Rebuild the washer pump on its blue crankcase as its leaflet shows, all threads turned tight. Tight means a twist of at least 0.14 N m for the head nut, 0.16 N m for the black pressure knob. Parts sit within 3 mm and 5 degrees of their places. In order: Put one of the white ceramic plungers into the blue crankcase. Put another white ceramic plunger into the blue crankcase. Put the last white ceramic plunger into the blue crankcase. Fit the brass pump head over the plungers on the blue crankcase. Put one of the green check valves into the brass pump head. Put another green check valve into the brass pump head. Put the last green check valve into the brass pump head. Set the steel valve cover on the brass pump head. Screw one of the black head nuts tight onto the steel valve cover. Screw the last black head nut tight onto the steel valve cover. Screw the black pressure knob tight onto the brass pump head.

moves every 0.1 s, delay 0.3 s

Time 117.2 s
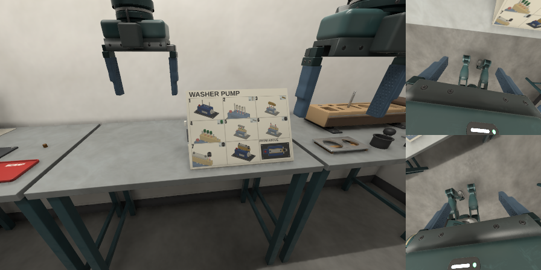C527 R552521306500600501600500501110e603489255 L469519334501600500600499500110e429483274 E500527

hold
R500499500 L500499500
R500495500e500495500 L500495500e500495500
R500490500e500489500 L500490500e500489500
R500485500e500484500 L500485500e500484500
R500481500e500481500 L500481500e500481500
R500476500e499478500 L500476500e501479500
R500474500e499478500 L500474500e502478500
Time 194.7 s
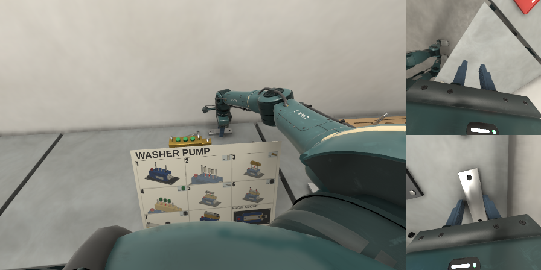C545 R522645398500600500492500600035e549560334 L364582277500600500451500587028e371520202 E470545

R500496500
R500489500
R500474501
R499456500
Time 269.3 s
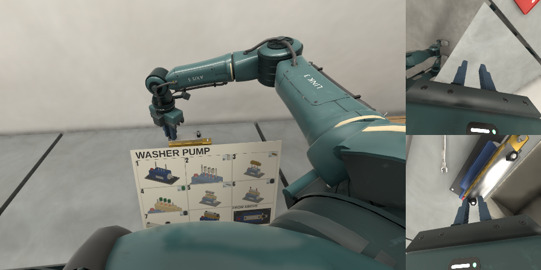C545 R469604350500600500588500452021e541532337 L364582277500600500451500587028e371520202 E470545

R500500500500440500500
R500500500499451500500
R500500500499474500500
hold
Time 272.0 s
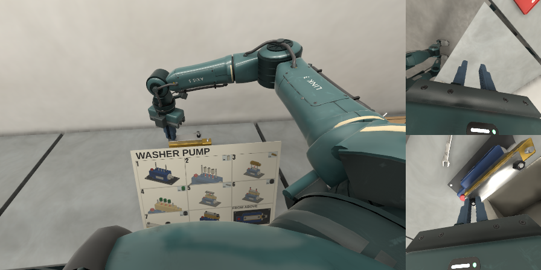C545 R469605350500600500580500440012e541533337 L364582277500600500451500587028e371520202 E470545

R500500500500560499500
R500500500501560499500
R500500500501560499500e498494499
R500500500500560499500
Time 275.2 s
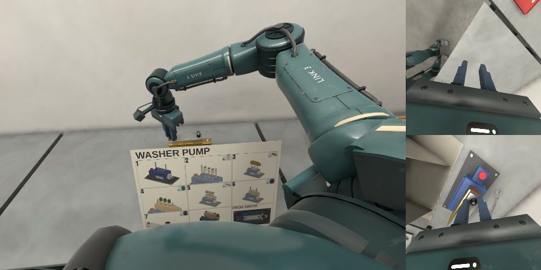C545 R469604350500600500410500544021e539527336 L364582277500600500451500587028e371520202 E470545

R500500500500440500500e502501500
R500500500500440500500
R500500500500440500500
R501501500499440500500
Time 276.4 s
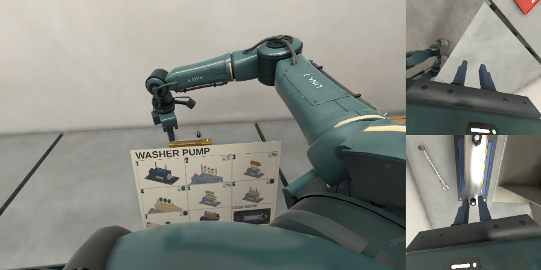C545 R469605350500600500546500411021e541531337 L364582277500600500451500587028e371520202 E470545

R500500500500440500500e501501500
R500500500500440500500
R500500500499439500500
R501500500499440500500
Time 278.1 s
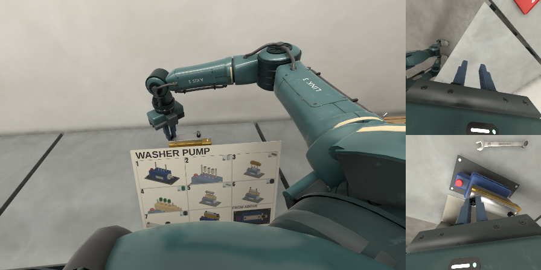C545 R469604350500600500576500565012e542535337 L364582277500600500451500587028e371520202 E470545

R500500500501559500500e498497500
R500500500501559500500
R500500500501558499500
R500500500501558499500e499494499
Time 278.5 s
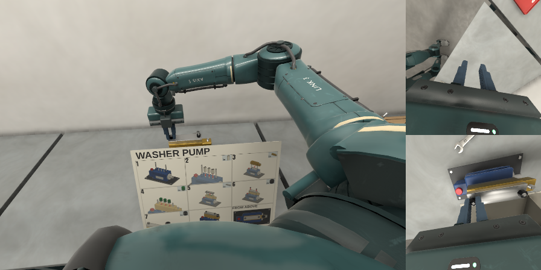C545 R469605350500600500600500503012e542534337 L364582277500600500451500587028e371520202 E470545

R500500500501558499500
R500500500501559499500
R500500500501559500500
R500500500501558500500
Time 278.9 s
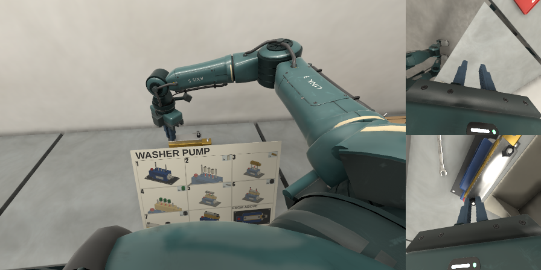C545 R469604350500600500560500420012e541531337 L364582277500600500451500587028e371520202 E470545

R500500500500558500500
R500500500500559500500e499493499
R500500499501559499500
R500500499501559499500
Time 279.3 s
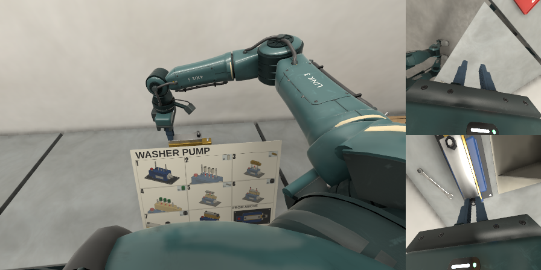C545 R469604350500600500490500401012e541531337 L364581277500600500451500587028e371520202 E470545

R500500499500558500500
R500500499500558500500
R500500499500558500500
R500499499500559500500
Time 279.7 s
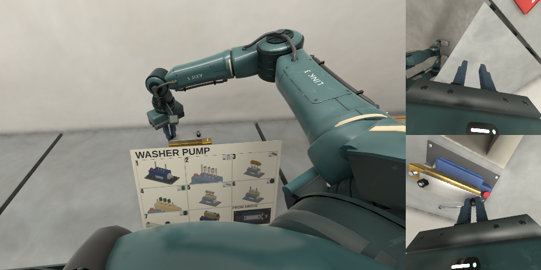C545 R469604350500600500418500443012e540529336 L364581277500600500451500587028e371520202 E470545

R500499499500559499500e496493499
R500499499500558499500
R500499499501542499500
R500499499500520500500
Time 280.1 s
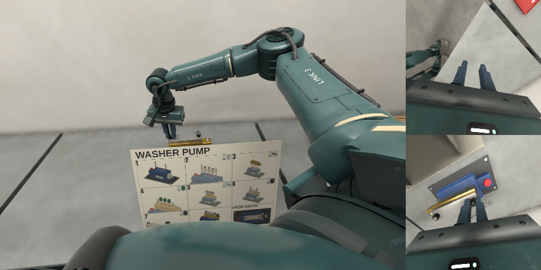C545 R469604350500600500406500533012e540527336 L364581277500600500451500587028e371520202 E470545

R500499499500506500500
hold
R500499499500501500535
hold
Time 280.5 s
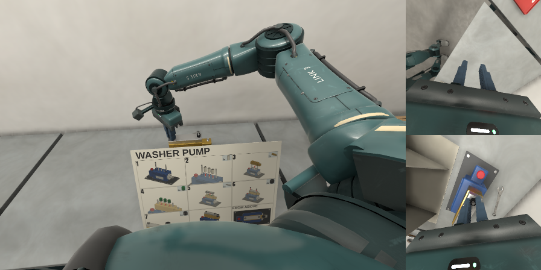C545 R469605350500600500431500572012e539526336 L364582277500600500451500587028e371520202 E470545

hold
R500500501500501500500
hold
hold
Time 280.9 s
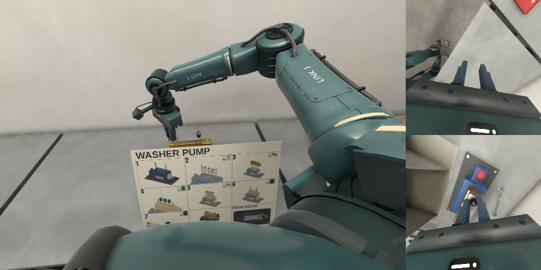C545 R469604349500600500432500573026e539526336 L364582277500600500451500587028e371520202 E470545

hold
R501495500
R503488499
R517483498
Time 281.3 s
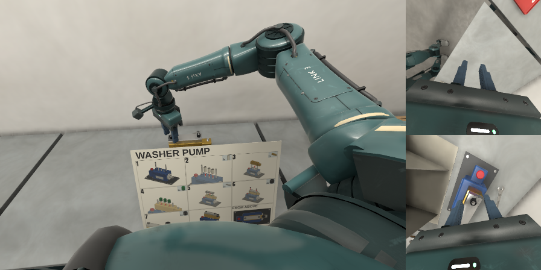C545 R469605350500600500432500573047e539526336 L364582277500600500451500587028e371520202 E470545

R537483496500499500500
R555488495500498500500
R564494493499498500500
R569498492499498500500e565500486
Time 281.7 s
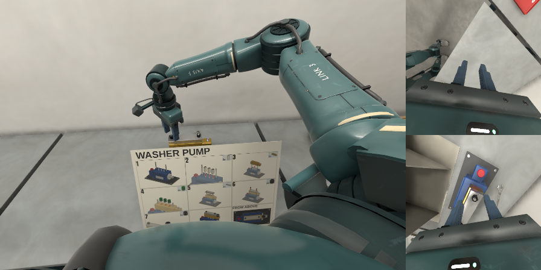C545 R474599349500600500432500573047e548522335 L364582277500600500451500587028e371520202 E470545

R570500491500498499500e567502479
R570500492500498499500e567509473
R570500492499498499500e565516467
R570500492499497500500e565527459
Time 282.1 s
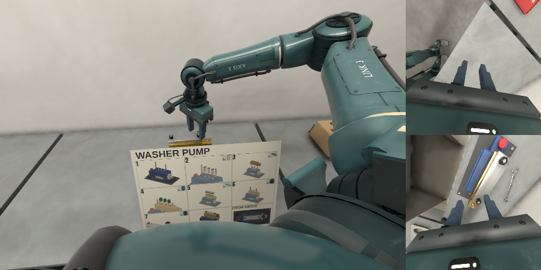C545 R501597346499600500430499571047e576522329 L364582277500600500451500587028e371520202 E470545

R570501491
R572501492500498499500
R571502493500498499500
R568511492500498499500
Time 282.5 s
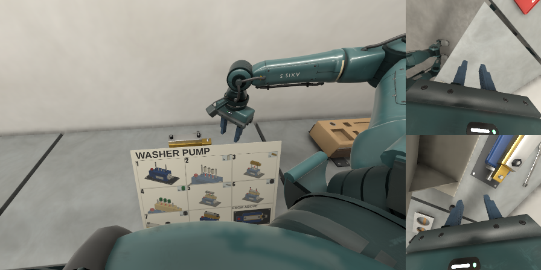C545 R526597343499600500428499569047e596529318 L364582277500600500451500587028e371520202 E470545

R563523493500498499500e524531446
R549541495499498499500e514522461
R531556497499498499500e506503483
R516561498e500487504
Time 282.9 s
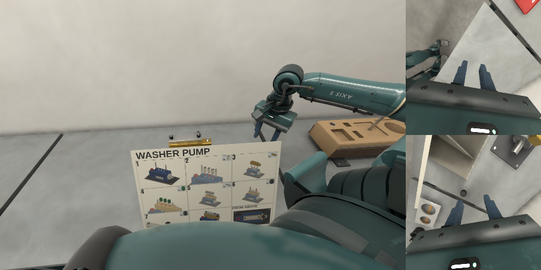C545 R558600339499600501426499567047e618546288 L364582277500600500451500587028e371520202 E470545

R506558499e495480520
R502545500501500499500e492486523
R500529500e493491519
R500514500
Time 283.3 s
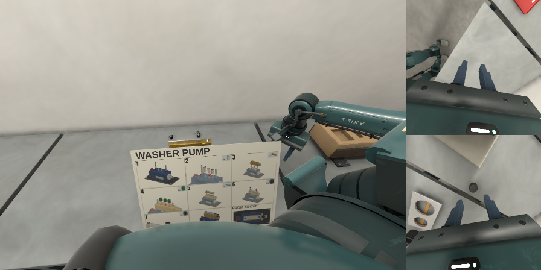C545 R570623338500600499424500565047e619543287 L364582277500600500451500587028e371520202 E470545

R500505500
hold
hold
hold
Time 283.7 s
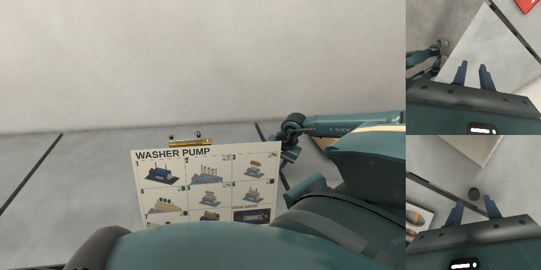C545 R570634338500600500424500565047e617541292 L364582277500600500451500587028e371520202 E470545

R500504500
R499510501
R499517501
R500520500
R500517500
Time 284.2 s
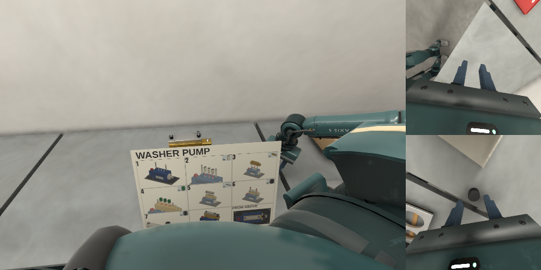C545 R570635338500600500424500565047e616541293 L364582277500600500451500587028e371520202 E470545

R500512500
hold
R500502500
hold
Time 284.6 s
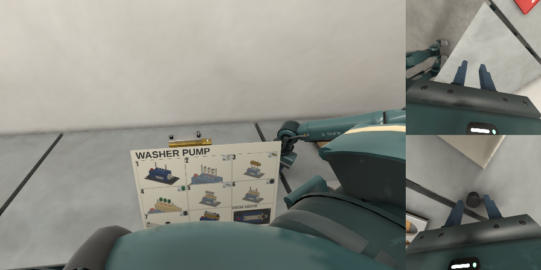C545 R570642338500600500424500565047e614541297 L364582277500600500451500587028e371520202 E470545

hold
R500500500500500500475
hold
hold
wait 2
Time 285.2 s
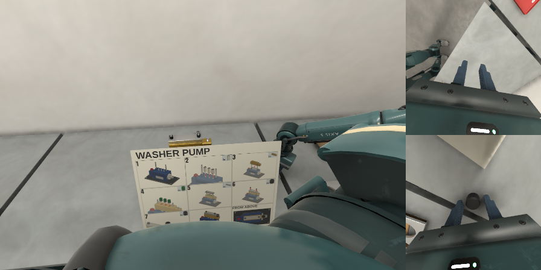C545 R570643338500600500424500565046e613541299 L364582277500600500451500587028e371520202 E470545

hold
R500498500
R500492500500499500490
R498484500500497500500
R492473501500490500500
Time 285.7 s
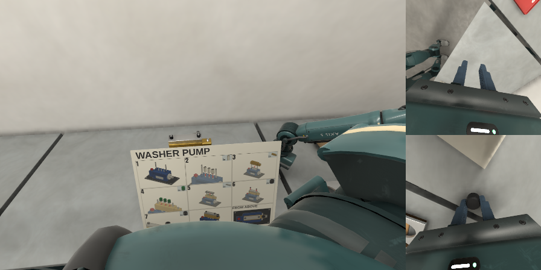C545 R570643338500600500424500565029e613541299 L364582277500600500451500587028e371520202 E470545

R484464504500480500500
R472460507499466500500
R461461509499455500500
R452464510499449500500
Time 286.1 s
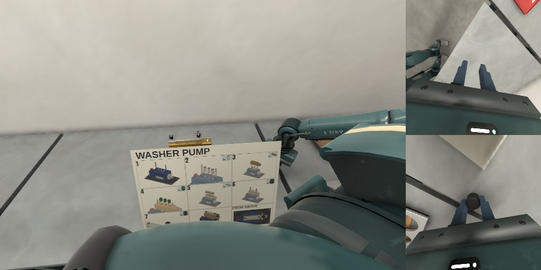C545 R568637338500600500420500560029e615541295 L364582277500600500451500587028e371520202 E470545

R449466511499447501500
R448467512500447501500
R448468512500447501500
R447468512500446500500
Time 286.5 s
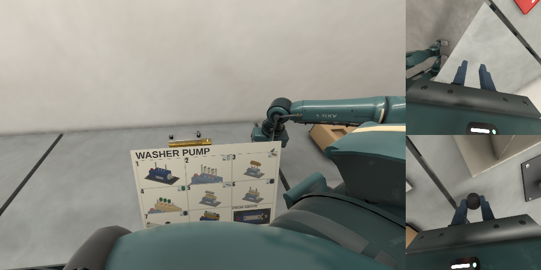C545 R551619342500600500400500495029e609540305 L364582277500600500451500587028e371520202 E470545

R448468512499446500500e461486534
R449468512499447500500e459483531
R451470511500450501500
R455477509500458501500
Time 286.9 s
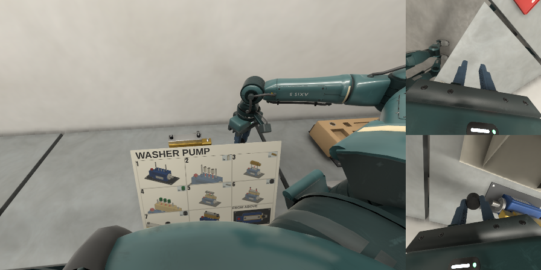C545 R531606346500600500426500433029e599537316 L364582277500600500451500587028e371520202 E470545

R462486508500468501500
R476498505500480500500
R489508503500490500500
R497508501500496500500
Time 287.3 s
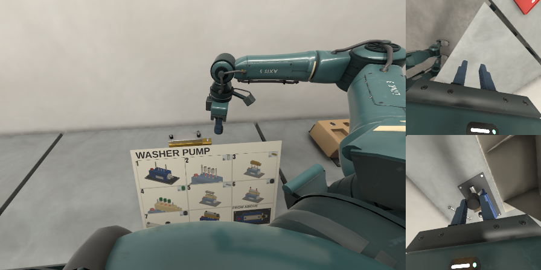C545 R511594351500600500488500401029e582531328 L364582277500600500451500587028e371520202 E470545

hold
hold
R500508500
R499516501
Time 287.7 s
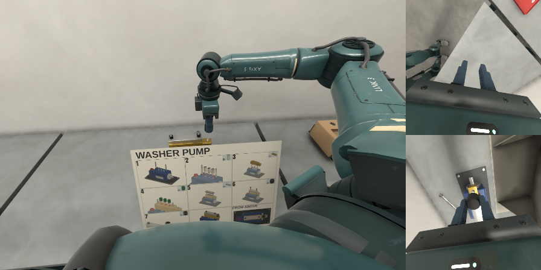C545 R504595352500600500508500400029e575532331 L364582277500600500451500587028e371520202 E470545

R499519501
R499518500
R500515500
R500513500
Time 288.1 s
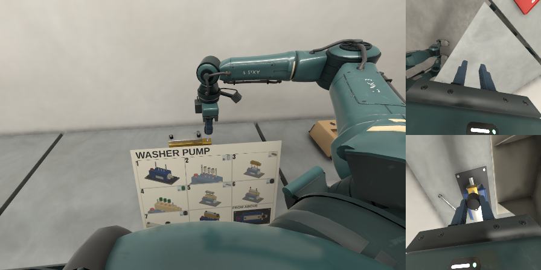C545 R504599353500600500508500400029e575534331 L364582277500600500451500587028e371520202 E470545

R500512500
R500512500
R500507500
hold
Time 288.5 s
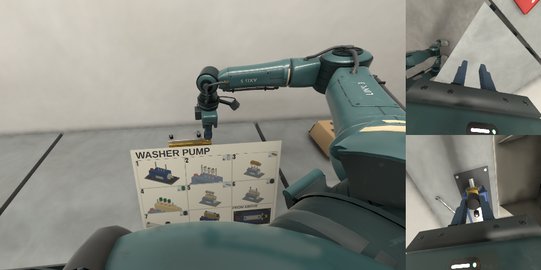C545 R504605353500600500508500400029e574535332 L364582277500600500451500587028e371520202 E470545

R500501500
hold
R500501500500500500510
R500501500500500500509
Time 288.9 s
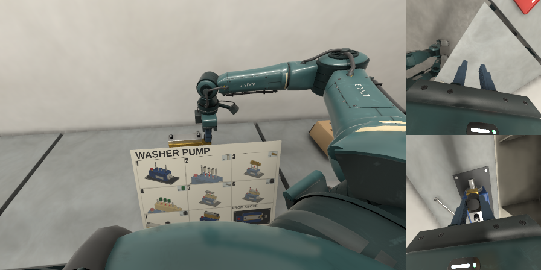C545 R504608353500600500508500400029e574537332 L364582277500600500451500587028e371520202 E470545

hold
hold
R500499500
R500495500
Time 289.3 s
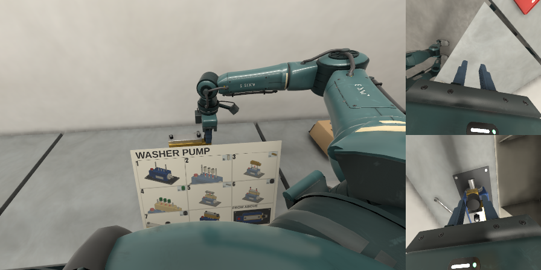C545 R504608353500600500508500400038e574537332 L364582277500600500451500587028e371520202 E470545

R500490500e502492499
R500487500
R500488500
hold
R501498500
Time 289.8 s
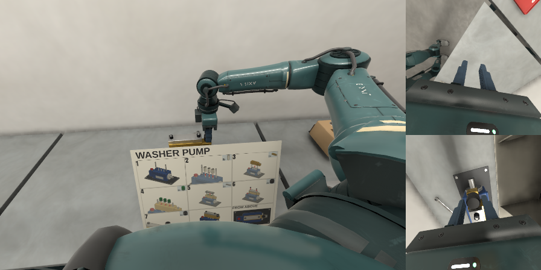C545 R504605353500600500508500400038e574534332 L364582277500600500451500587028e371520202 E470545

hold
hold
R499500500500500500476
hold
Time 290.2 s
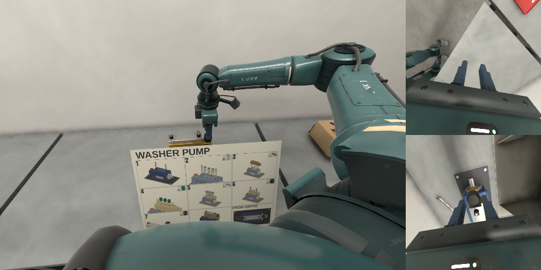C545 R504603353500600500508500400038e575534332 L364582277500600500451500587028e371520202 E470545

R500500500
hold
R500500500500496500500
R500501500500477501500
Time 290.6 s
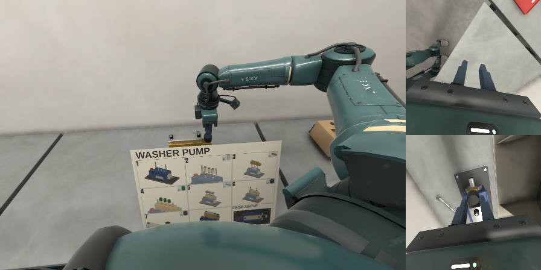C545 R504603353500600500508500400023e574534332 L364582277500600500451500587028e371520202 E470545

R500502500500457501500
R500501500500446500500
R500500500500444500500
R500500500499444500500e500498500
